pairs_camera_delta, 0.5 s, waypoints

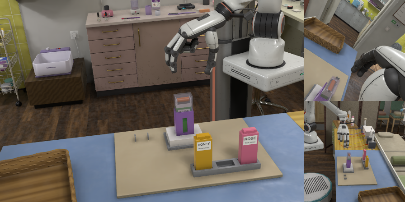R 129 -110 1178, -13 91 41, -99 -7 -15, 95, tips 21 8 176, 34 124 178, 9 124 178, -14 57 94, -31 56 84. Base. Camera 1516, -7 -90 -44

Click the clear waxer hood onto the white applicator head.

done
